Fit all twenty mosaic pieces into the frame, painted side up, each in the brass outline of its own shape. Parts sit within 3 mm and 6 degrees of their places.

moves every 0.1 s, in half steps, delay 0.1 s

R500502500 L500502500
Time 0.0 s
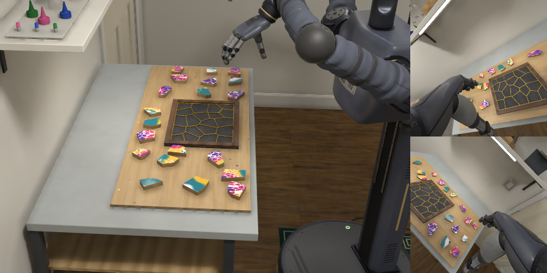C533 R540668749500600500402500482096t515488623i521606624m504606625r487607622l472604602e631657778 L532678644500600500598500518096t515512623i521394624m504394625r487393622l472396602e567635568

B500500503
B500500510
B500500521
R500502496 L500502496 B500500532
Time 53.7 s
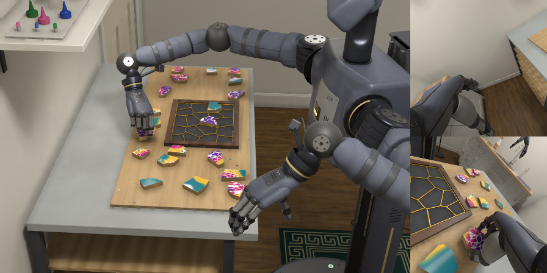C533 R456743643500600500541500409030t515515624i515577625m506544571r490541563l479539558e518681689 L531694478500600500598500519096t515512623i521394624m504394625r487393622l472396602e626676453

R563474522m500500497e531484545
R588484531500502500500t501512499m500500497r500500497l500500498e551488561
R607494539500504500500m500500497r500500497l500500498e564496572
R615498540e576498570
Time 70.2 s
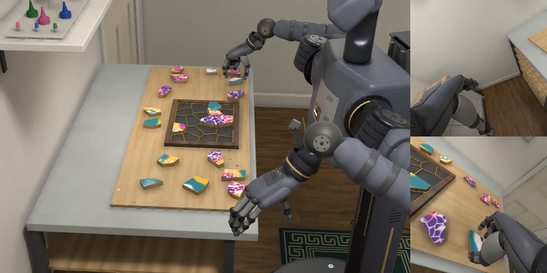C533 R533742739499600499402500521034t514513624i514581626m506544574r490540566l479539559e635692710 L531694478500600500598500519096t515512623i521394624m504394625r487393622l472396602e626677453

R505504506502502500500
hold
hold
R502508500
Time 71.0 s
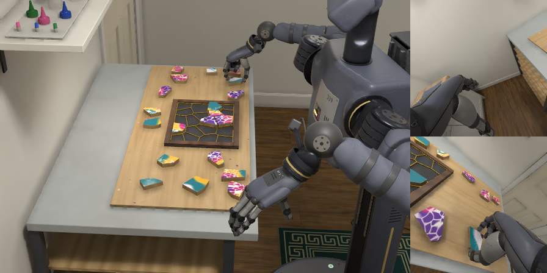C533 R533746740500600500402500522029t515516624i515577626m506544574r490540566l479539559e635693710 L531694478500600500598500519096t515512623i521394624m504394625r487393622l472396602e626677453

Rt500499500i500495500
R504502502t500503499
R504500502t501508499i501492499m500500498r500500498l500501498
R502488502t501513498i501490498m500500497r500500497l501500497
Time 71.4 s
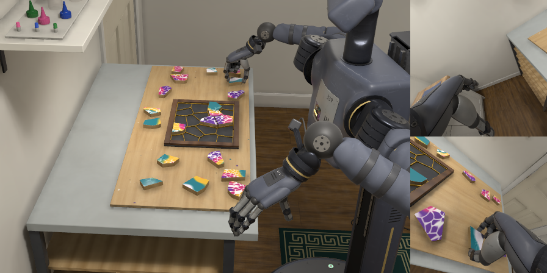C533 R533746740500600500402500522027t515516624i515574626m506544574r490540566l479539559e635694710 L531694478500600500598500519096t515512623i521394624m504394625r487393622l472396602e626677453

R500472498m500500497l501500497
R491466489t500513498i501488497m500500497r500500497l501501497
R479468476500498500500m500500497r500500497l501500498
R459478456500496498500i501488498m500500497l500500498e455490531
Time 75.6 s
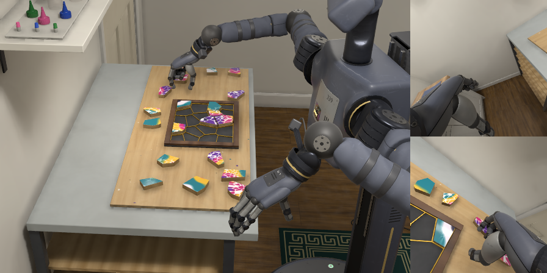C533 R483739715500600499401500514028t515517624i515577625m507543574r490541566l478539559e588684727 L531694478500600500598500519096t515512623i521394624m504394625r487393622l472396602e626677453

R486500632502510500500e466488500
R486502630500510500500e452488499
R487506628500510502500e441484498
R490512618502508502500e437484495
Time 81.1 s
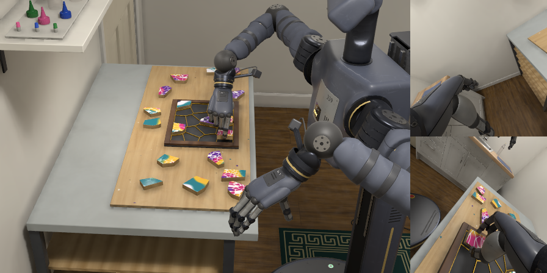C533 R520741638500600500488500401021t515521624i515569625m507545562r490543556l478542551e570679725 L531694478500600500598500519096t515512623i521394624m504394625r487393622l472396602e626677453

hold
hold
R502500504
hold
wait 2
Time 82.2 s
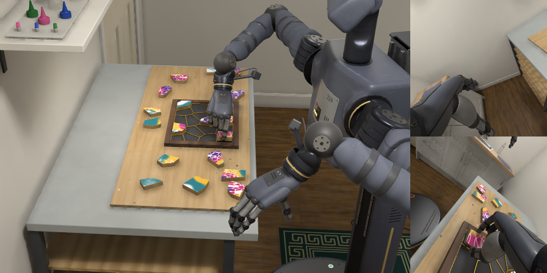C533 R519742638500600501488501401021t515521624i515569625m507545562r490543556l478542551e569679725 L531694478500600500598500519096t515512623i521394624m504394625r487393622l472396602e626677453

R504508502t500499500i500501500
Rt500498500i500502500
Rt500497500i500503500
Rt500497500i500504500
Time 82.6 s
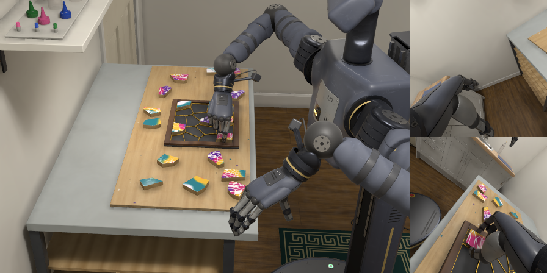C533 R519744638500600500487500401023t515519625i515570626m507545562r490543556l478542551e568679725 L531694478500600500598500519096t515512623i521394624m504394625r487393622l472396602e626677453

hold
Rt500499500i500504500
Ri500504500
hold
R502500500
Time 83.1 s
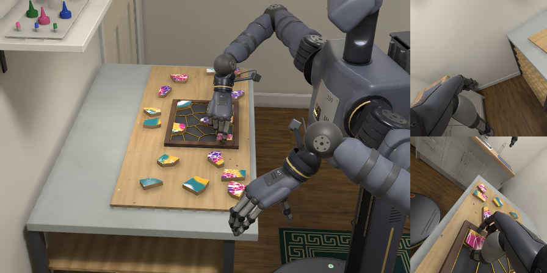C533 R519744638500600500487500401028t515517625i515574625m507545562r490543556l478542551e568679725 L531694478500600500598500519096t515512623i521394624m504394625r487393622l472396602e626677453

R502494500
R502484498t500499500i500504500m500499503r500499502l500499501
R505480487i500502500m500499506r501497503l501498505
R507482473500496500500r500498506l500499503
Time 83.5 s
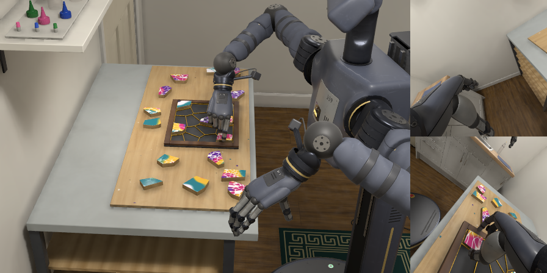C533 R519741637500600500487500401029t515516625i515577625m507544564r490542557l478541552e568679725 L531694478500600500598500519096t515512623i521394624m504394625r487393622l472396602e626677453

R508488447500492500500m500500506r500499504l501499505
R510494423500490500500m499500506l501499504e397464463
R514498406500490500500r500500502e377458443
R513500398500488500500m500500503r500500502l501499502e372460429
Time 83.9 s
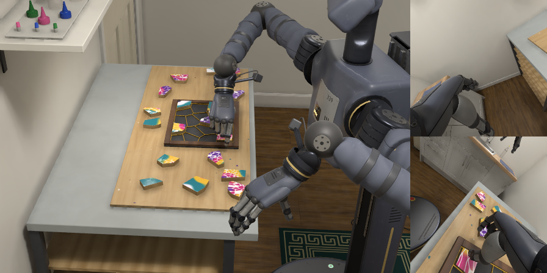C533 R520739624500600501493501400030t515516625i515578625m506544572r490540562l479539558e557675721 L531694478500600500598500519096t515512623i521394624m504394625r487393622l472396602e626677453

R517504394498488500500r500500502l500500502e374464413
R515506394498488500500r500500502
R514510404498488500500r500500502
R513514416498490500500r500500502
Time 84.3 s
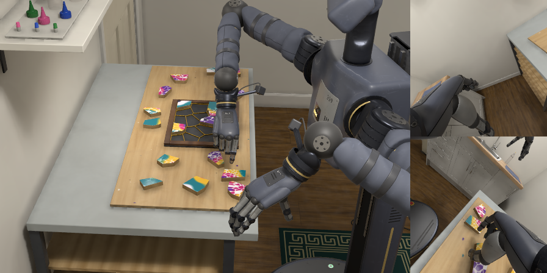C533 R523740602500600501502501400030t515516625i515578625m507544574r490540565l478539560e532667705 L531694478500600500598500519096t515512623i521394624m504394625r487393622l472396602e626677453

R512518440498494500500
R508518465498496500500
R506512485
hold
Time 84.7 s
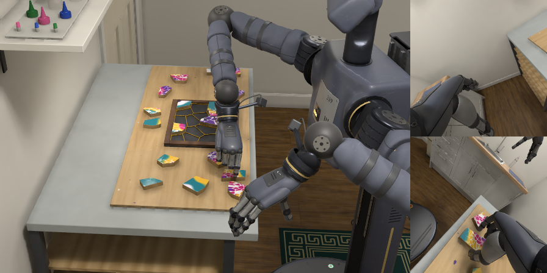C533 R524743591501600500507500400030t515516625i515578625m507544574r490540566l478539560e520668691 L531694478500600500598500519096t515512623i521394624m504394625r487393622l472396602e626677453

R504502502500500502500
hold
hold
R504510500
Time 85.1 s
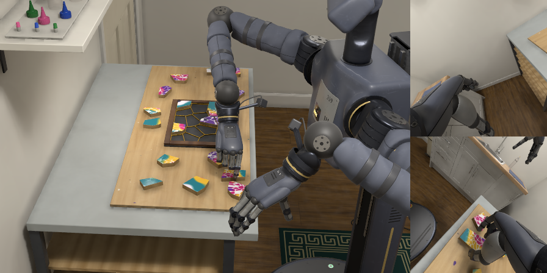C533 R524743591500600500507500400030t515516625i515578625m507544574r490540566l478539560e520668690 L531694478500600500598500519096t515512623i521394624m504394625r487393622l472396602e626677453

R504516500t500505500i500496500
R504518502i500490500
R504516502t500505500i500495500
R504510500t500505500i500495500
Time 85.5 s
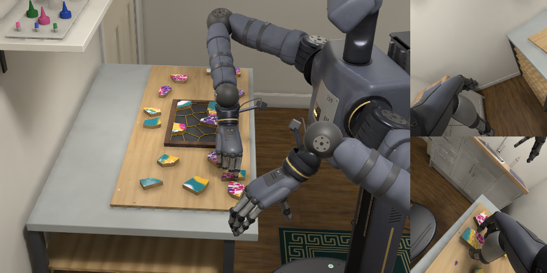C533 R524746591500600500507500400023t515520625i515572625m507544574r490540566l478539560e519669690 L531694478500600500598500519096t515512623i521394624m504394625r487393622l472396602e626677453

R504506500t500501500i500499500
Rt500505499i500494499r500500499l501500499e495496488
R504500500t500509498i501490498m500500497r500500497l501500497
R504486500t501511497i502488497
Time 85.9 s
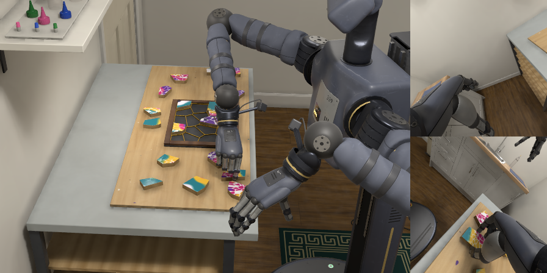C533 R524746591500600500507500400021t515521625i515571625m507544574r490540566l479539559e519669690 L531694478500600500598500519096t515512623i521394624m504394625r487393622l472396602e626677453

R502474502500498500500m500500497r500500497l501500497
R496468515502492500500t501512498i501488498m500500497r500500497l501500497
R487468530502482500500m500500497
R475478551500470500500m500500497r500500497l500500498e527522541
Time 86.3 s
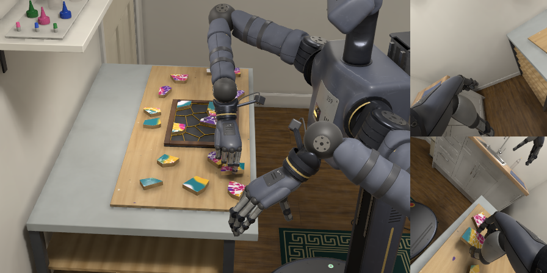C533 R523740593500600501511501401020t515521624i515570625m507544569r490540561l479539555e521666692 L531694478500600500598500519096t515512623i521394624m504394625r487393622l472396602e626677453

R465488570500458500500m500500497r500501497l500500498e529542543
R457496587500448500500e528538539
R450500600500438500500i502488497m500500497r500501498l500501498e518526522
R443502609500432500500e507520509
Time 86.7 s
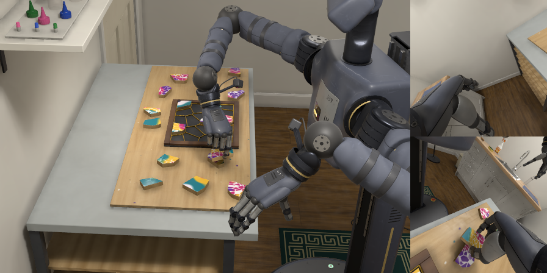C533 R514738609499600500542500409020t515522624i515570626m507544566r490540558l479539553e528671702 L531694478500600500598500519096t515512623i521394624m504394625r487393622l472396602e626677453

R440500613500430500500e496512496
R438502615502430500500m500501498r500501499l500501499e484508486
R438502617502428500500e473502473
R438504617502428500500e466496465
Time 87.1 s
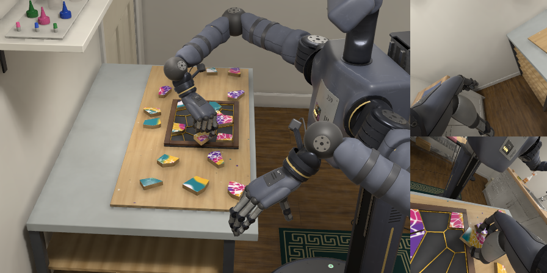C533 R501737633500600499581500441020t515521624i515569625m507545563r490541557l478541552e531674705 L531694478500600500598500519096t515512623i521394624m504394625r487393622l472396602e626677453

R438504617504428500500r499501499l500501499e466494463
R441506609504432502500e466498463
R448510598504440502500e468502465
R460514579504452502500e468502465
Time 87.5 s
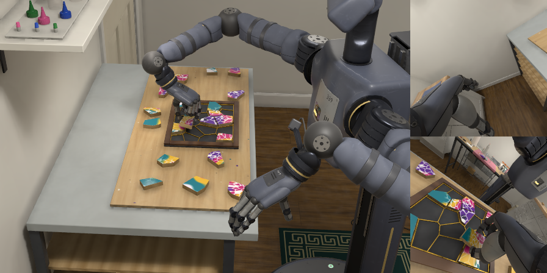C533 R488738657500600498599499487021t515521624i515569625m507545563r490542556l478542551e528673701 L531694478500600500598500519096t515512623i521394624m504394625r487393622l472396602e626677453

R473514553504466502500
R485510530504482502500
R495506511502492502500
hold
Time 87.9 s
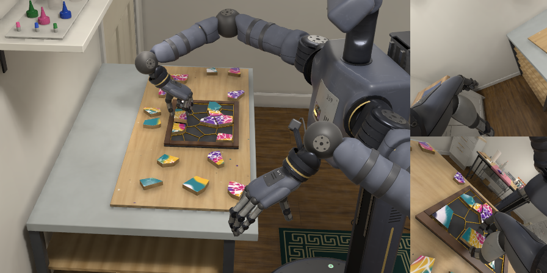C533 R483741667501600499600499508021t515521624i515569625m507545563r490542556l478542551e526673699 L531694478500600500598500519096t515512623i521394624m504394625r487393622l472396602e626677453

hold
hold
R504506500502502500500
R504510500500504500500
R504514500
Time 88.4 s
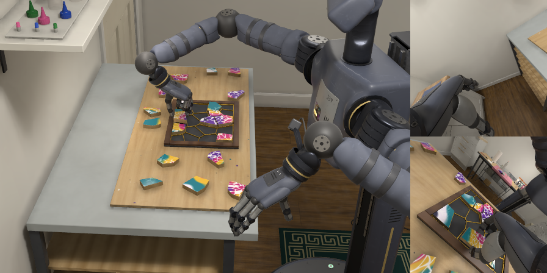C533 R483741667500600500600500508021t515521624i515569625m507545563r490542556l478542551e526673699 L531694478500600500598500519096t515512623i521394624m504394625r487393622l472396602e626677453

R504514502t501509498i501491498r500501500
R504510502t500503500i500497500
R502506502t500499500i500501500r500499500
R502504500t500498500i500502500r500499500
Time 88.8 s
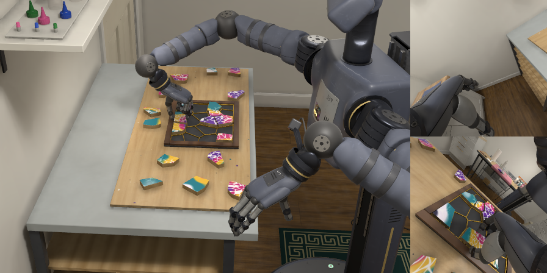C533 R483744667500600499600500507021t515521624i515570626m507545563r490543556l478542551e526675699 L531694478500600500598500519096t515512623i521394624m504394625r487393622l472396602e626677453

Rt500496500i500503500
Rt500496500i500503500
Rt500496500
Rt500496500
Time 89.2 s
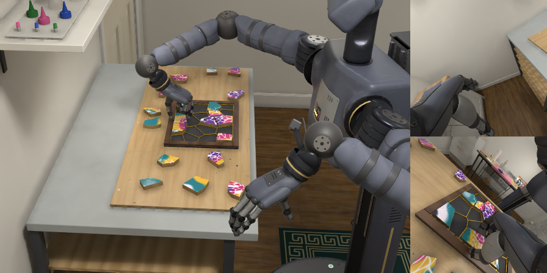C533 R483744667500600499600500507025t515519624i515573626m507545563r490542556l478542551e526675699 L531694478500600500598500519096t515512623i521394624m504394625r487393622l472396602e626677453

Rt500496500
Rt500496500
R504494502
R504484500500502500500t500493500i500504500m500499502r500500502l500499501
R509478487500508500500t500488500i500513500m500499506r500500504l500498504
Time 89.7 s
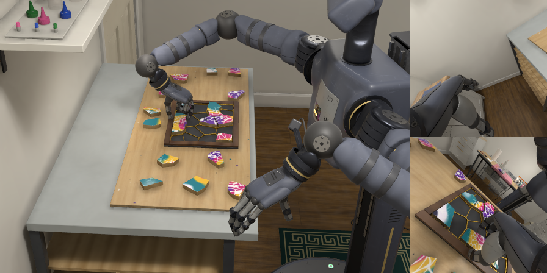C533 R483743667500600499600500507030t515515624i515575626m507545563r490542556l478542551e526675699 L531694478500600500598500519096t515512623i521394624m504394625r487393622l472396602e626677453

R519480472500516500500t500487500i500517500r500499503l501497504
R531486448500528500500t500491500m500500506r500499506l501499505
R543494427500542500500m500500506r500500504e493502493
R551498412500552498500r500500504l500500503e493500493
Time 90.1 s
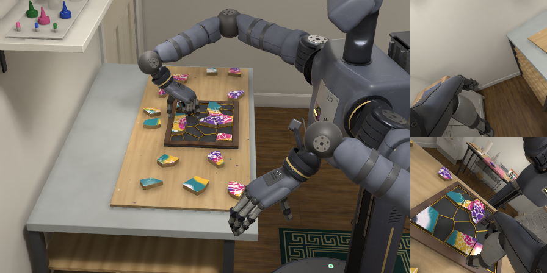C533 R487739658500600500600500491051t515502624i515591626m507544570r490541562l478539556e527674700 L531694478500600500598500519096t515512623i521394624m504394625r487393622l472396602e626677453

R556500404500556498500e493500493
R558500397500558500500m499500501r500500502l500500502
R557500395500558500500r500500502
R558502397498560500500m500500501l501500501
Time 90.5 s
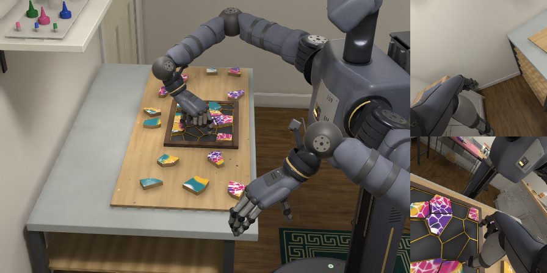C533 R498739637500600501588500452052t515501624i515592626m506544574r490541565l478539559e528673702 L531694478500600500598500519096t515512623i521394624m504394625r487393622l472396602e626677453

R556506400498560500500r500499501e493500493
R551512408498554500500e486498485
R544516421498544500500e482500480
R534518442498532500500
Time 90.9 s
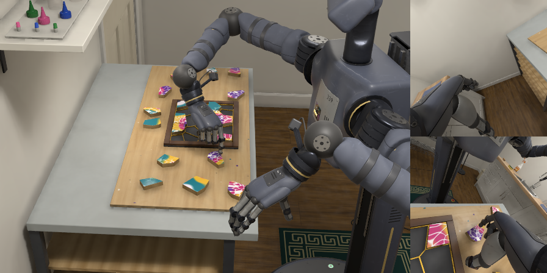C533 R509740617501600501562500421052t515501624i515592626m506544574r490540566l479539559e529673702 L531694478500600500598500519096t515512623i521394624m504394625r487393622l472396602e626677453

R520516464498520500500
R510512485498510500500
hold
hold
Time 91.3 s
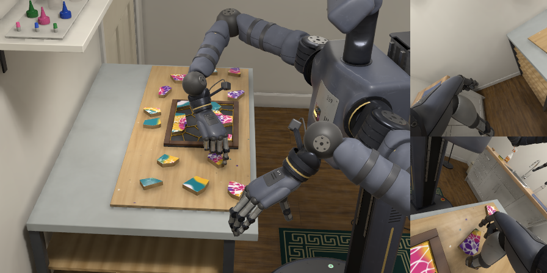C533 R512743610501600500551500414052t515501624i515592626m506544574r490540566l479539559e527673700 L531694478500600500598500519096t515512623i521394624m504394625r487393622l472396602e626677453

hold
R502508500500500502500
R502516500t500505500i500498499
R502518500t500506500i500491499
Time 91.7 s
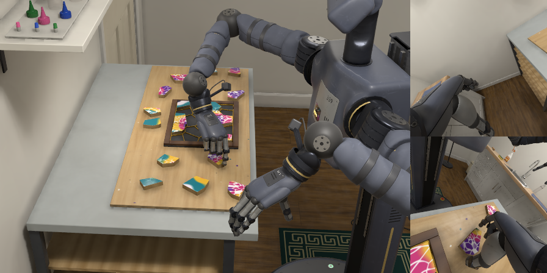C533 R512744610500600500551500414052t515501624i515592626m506544574r490540566l479539559e527674701 L531694478500600500598500519096t515512623i521394624m504394625r487393622l472396602e626677453

R502516500i500496500
Rt500505500i500494500
R504506502t500502500i500497500
Rt500506500i500492500m500500499r500500499l500500499
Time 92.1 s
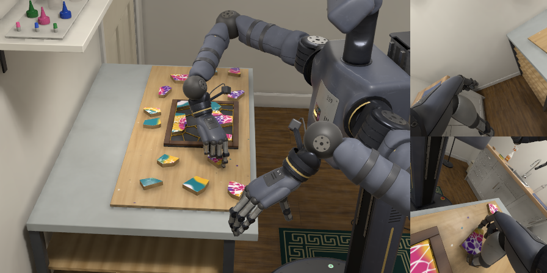C533 R512747610500600500551500414044t515506624i515586625m506544574r490540566l479539559e527675700 L531694478500600500598500519096t515512623i521394624m504394625r487393622l472396602e626677453

R502500502t501511500i501489500m500500497r500500497l500500497
R502486502t501512500i501487500
R502470502500502500500t501513500m500500497r500500497
R501464506500512500500m500500497r500500497l501501498
R498466516500526500500i501488499m500500497l501501498
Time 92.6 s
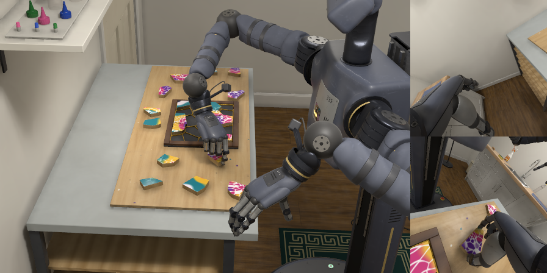C533 R512743611500600500550500414042t515507624i515584625m506544571r490540563l479539557e528674701 L531694478500600500598500519096t515512623i521394624m504394625r487393622l472396602e626677453

R491476531500548500500m500500497r500500497l501501498e536486532
R489488543500568500500m500500497r500500497l500500498
R486496554500582500500
R484500558502590500500m500500497r500501497l500500498
